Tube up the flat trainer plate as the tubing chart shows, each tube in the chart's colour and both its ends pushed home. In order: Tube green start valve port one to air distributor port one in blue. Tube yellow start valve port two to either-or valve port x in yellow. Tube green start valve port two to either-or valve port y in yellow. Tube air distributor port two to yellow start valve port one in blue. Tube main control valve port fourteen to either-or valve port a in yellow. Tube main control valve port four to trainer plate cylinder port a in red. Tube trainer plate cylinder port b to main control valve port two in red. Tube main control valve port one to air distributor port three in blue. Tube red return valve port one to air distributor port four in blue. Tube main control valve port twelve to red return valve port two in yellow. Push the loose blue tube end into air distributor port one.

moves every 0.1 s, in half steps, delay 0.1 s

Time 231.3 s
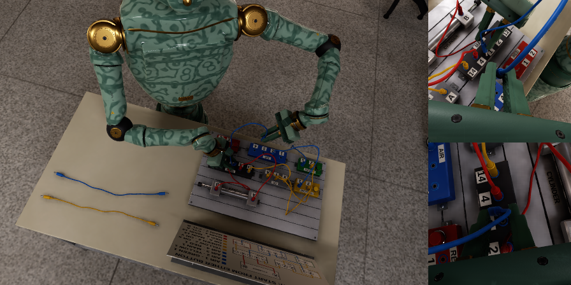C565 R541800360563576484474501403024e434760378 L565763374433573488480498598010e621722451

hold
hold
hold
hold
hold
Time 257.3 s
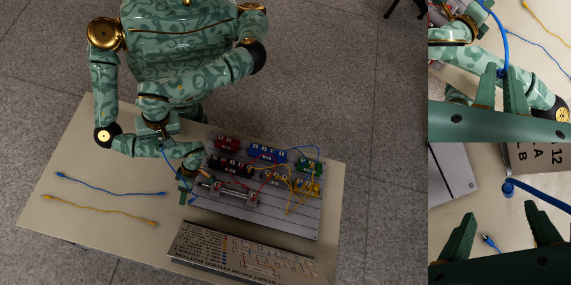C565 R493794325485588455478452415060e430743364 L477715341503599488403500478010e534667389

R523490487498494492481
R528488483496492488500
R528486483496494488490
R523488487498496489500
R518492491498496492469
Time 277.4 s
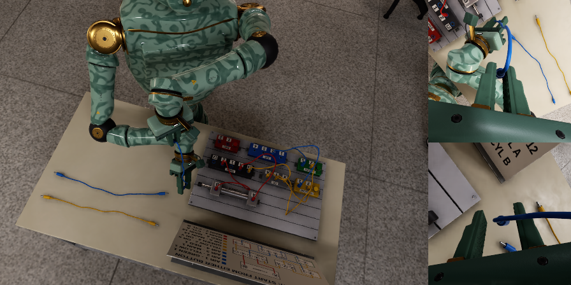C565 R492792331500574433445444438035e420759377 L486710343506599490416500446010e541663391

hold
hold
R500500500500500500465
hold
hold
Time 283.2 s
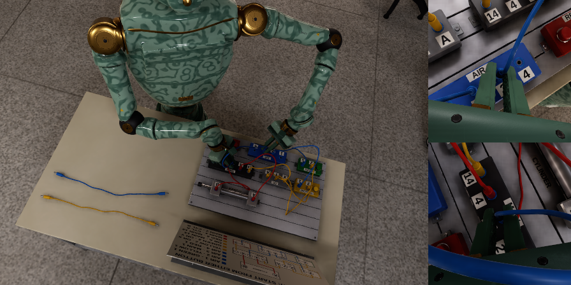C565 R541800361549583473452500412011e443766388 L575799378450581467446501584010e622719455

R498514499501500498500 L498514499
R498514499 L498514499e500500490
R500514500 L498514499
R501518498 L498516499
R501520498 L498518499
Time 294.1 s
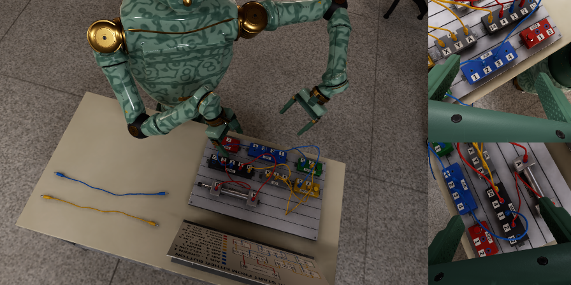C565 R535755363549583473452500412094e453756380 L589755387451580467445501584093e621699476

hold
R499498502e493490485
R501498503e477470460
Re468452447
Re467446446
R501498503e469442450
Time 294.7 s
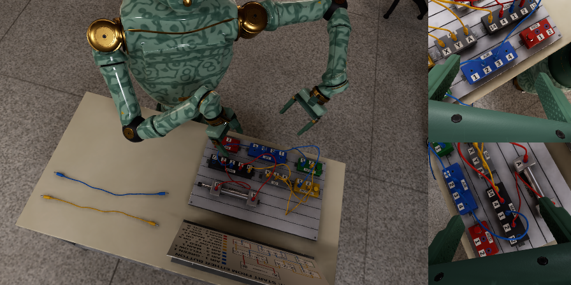C565 R535755363549583472452500412094e449750373 L589755387451580467445501584093e621699476

Re478450461
hold
hold
hold
R486504495504510505500 L480490491
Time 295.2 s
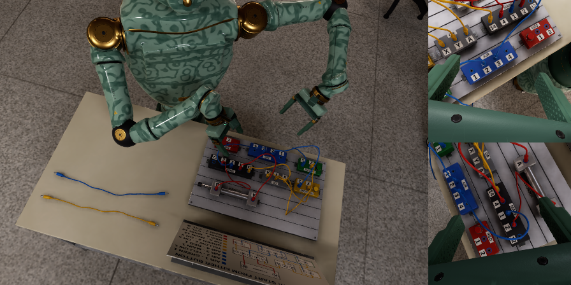C565 R535755363549583472451500413094e445741365 L589755387451580467445501584093e621699476

R472508488508524513500 L457480478
R459510482514536519500 L433480466501500498500
R451514479521546522500 L416486457
R444514476524552521500 L406492453500498500500
R442514475526552522500 L403494453e499532412
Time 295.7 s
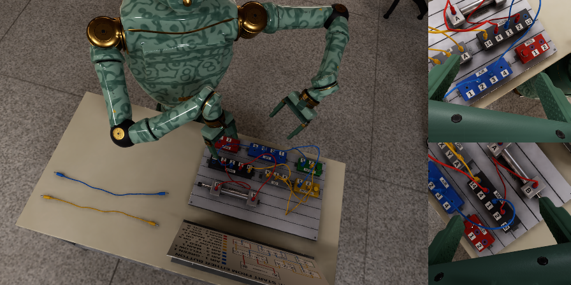C565 R527757360531591471430501429094e445734361 L576752380451581468445501584093e623704466

R442514475528552519500 L402498452e492532402
R442514475530554516493 L402502452500498500500e485530398
R440516474533554513500 L402504452
R442514475533552508491 L402504452
R442514475533552505500 L403506453
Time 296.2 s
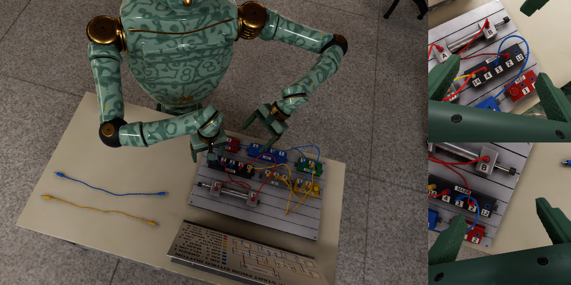C565 R509762351502600492402500478077e436721355 L547752364452581467444500583093e619715433

R442516475533552501490e451502498 L403504453500498500494
R442518475533552498500e444512503 L402506452
R442520475532554495491e439516507 L403506453501498498491
R442522475530554491500e434522511 L415506458
R445526477530552489491 L427504465498500499491
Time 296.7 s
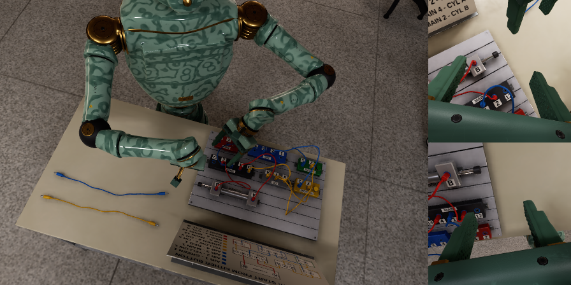C565 R493767343507597522405500530059e420724356 L520754350453582468443500582080e603718407

R447532478529552486500 L446504473
R450536478527554482491 L462502481
R453540480525554478500 L480500491
R458544483523552477491
R463550487520552475500
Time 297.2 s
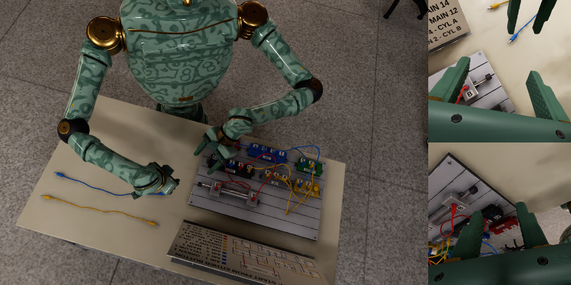C565 R479777337538585535432500574031e401735365 L509754344453582467443500582071e595719400

R467554487516554472500
R474558489513554470500
R480560494511552469500e454556575
R488556497508548471500
R492548497503542475500
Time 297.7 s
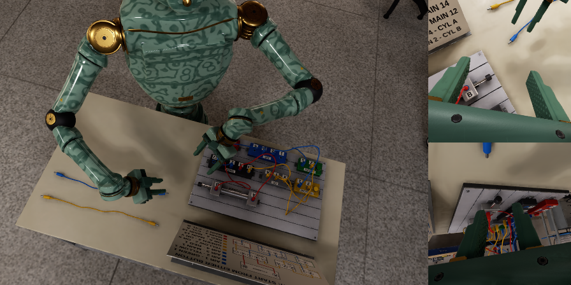C565 R472791334571568521472499596032e388746379 L509754344453582467443500582071e595719400

R496542499501528484500
R499534502500514493500
R502520501
R502506501498502499500
hold
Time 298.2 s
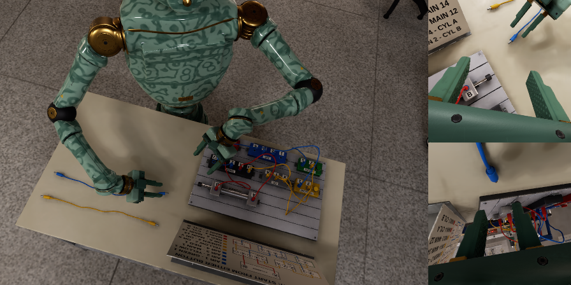C565 R471802334582558505495499600032e385753389 L509754344453582467443500582071e595719400

hold
R499514502500498500500
R499532502
R501542503500498500500
R501546503
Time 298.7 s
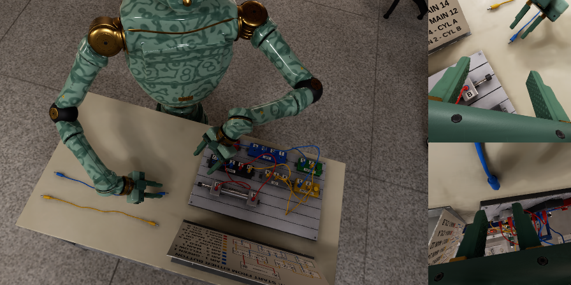C565 R471805334582557505494500600032e387755389 L509754344453582467443500582071e595719400

R499536502
R500520500
R502508501
R500502500500498500469
hold
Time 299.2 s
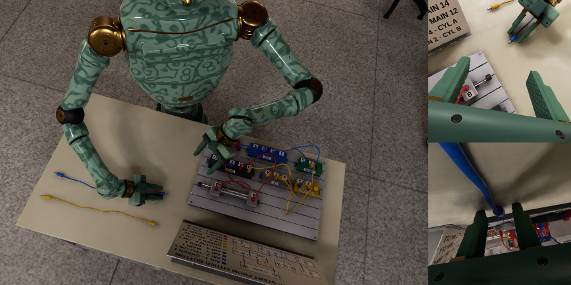C565 R471813334582557506493500600032e391758390 L509754344453582467443501582071e595719400

hold
R501500503
R501496503
R499478504
R501456503499498502500
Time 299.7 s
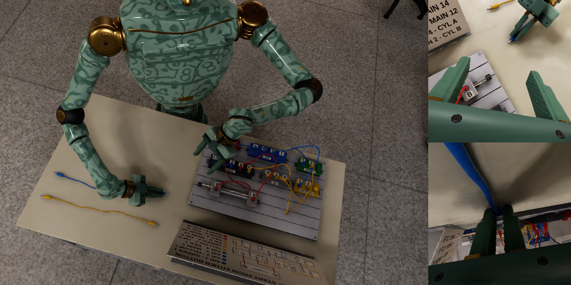C565 R471813334582557506493500600011e389757390 L509754344453582467443500582071e595719400

R504430505496488509500
R509410511492474519500
R513398516481456524500
R518392520470440526500 L499500502
R525390524460432523500 L487502513
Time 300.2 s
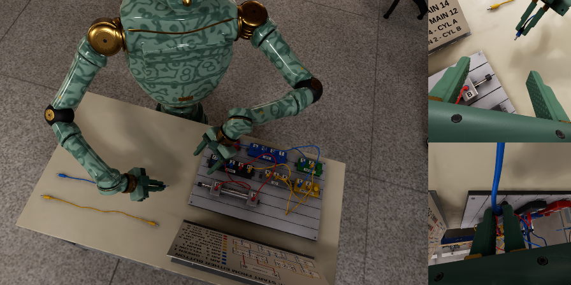C565 R472793336572567515474506596011e385747382 L509754344453582467443500582071e595719400

R527394528456426518500 L470504526
R527400531455422516500 L454510536
R527404531455420513500e547450445 L441518544502498501500
R523402533457420517500e552440446 L441534544
R517400536459422521500e553424447 L447548542
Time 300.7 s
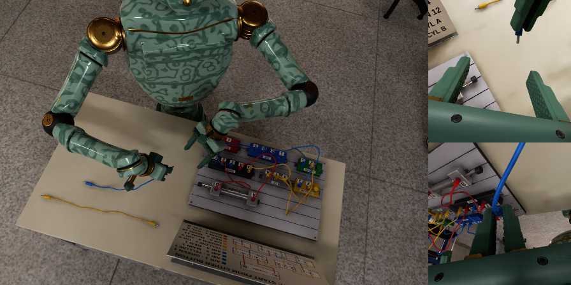C565 R480762344541588523414530541011e397729364 L497758352453582467442500582071e589722395

R505398535459426518500e540416459 L455560537
R491396530457434514500e521416473 L464570528
R471396524459460511500e493414488 L474578521
R456400518464486507500e471414504 L484580513
R447404514472496505500e458420515 L490574508
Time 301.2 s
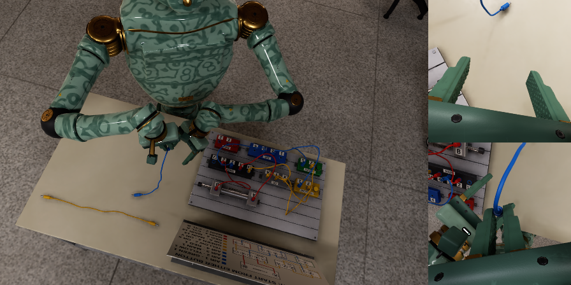C565 R477734352520598501404520481011e398706358 L487778360453582467442500582071e581736397

R443412509481498504500e456432521 L494564505
R451430505 L498548503
R461448500499500502500 L502534501
R478470500 L503518499
hold
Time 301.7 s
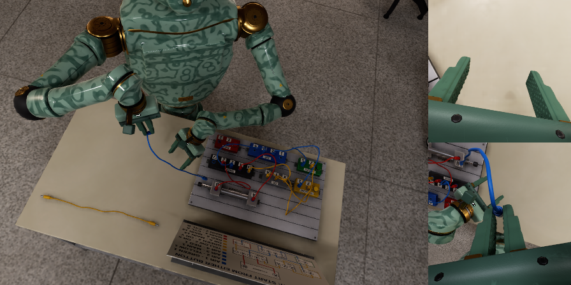C565 R464715353519598490404516478011e389693363 L486792360453582467442500582071e580744400

R500498500
hold
hold
L499498502
hold
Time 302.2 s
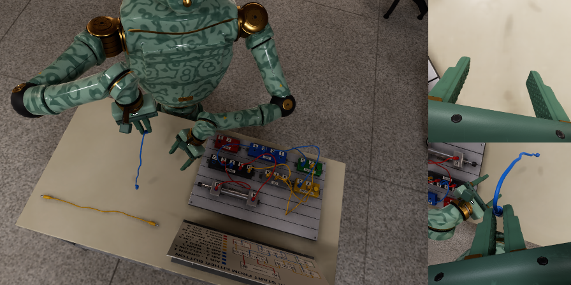C565 R464714353519598490404516478011e389693363 L486792360453582467442500582071e580744400

hold
hold
hold
hold
hold
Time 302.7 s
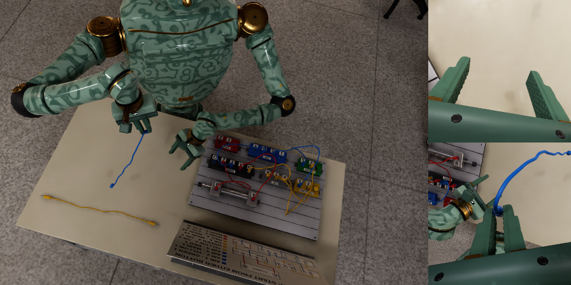C565 R464714353519598490404516478011e389693363 L486792360453582467442500582071e580744400

hold
hold
hold
hold
hold
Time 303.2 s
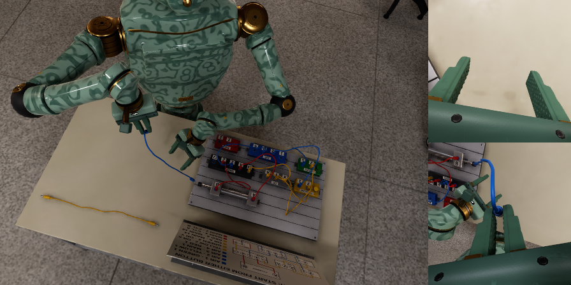C565 R464714353519598490404516478011e389693363 L486792360453582467442500582071e580744400

hold
L482506488499500502533
L460512473
L443516463
L433518456
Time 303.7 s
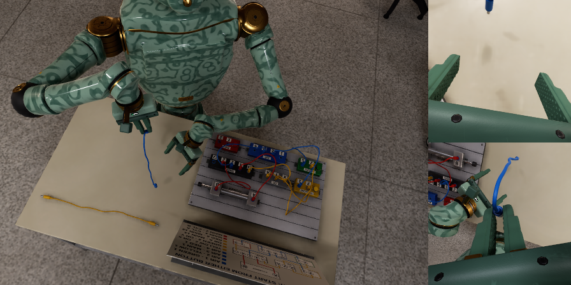C565 R464714353519598490404516478011e389693363 L481794356453582467442500582104e572745397

L432518458
L441516462
L454512471
L468510480
L482504490
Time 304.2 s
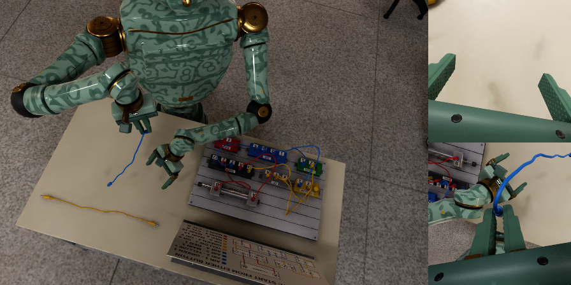C565 R464714353519598490404516478011e389693363 L466798346453582467442500582104e557746393

hold
hold
hold
hold
L500500500
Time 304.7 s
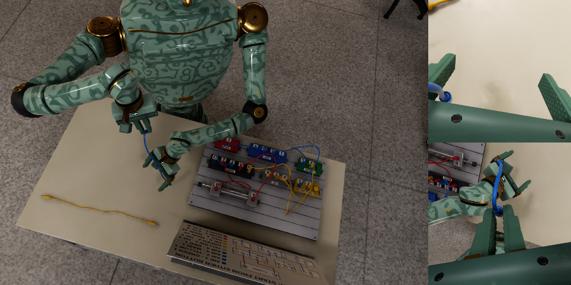C565 R464714353519598490404516478011e389693363 L464799345453582467442500582104e554746393

hold
hold
hold
hold
hold
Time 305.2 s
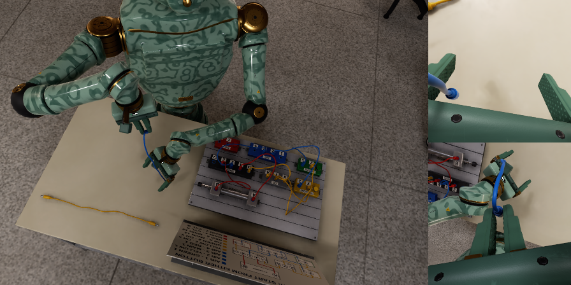C565 R464714353519598490404516478011e389693363 L464799345453582467442500582104e554746393

hold
hold
hold
hold
hold
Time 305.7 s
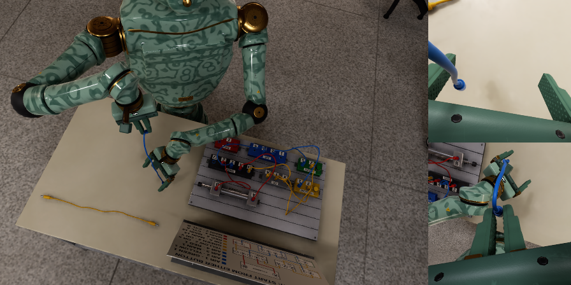C565 R464714353519598490404516478011e389693363 L464799345453582467442500582104e554746393

hold
hold
hold
hold
hold
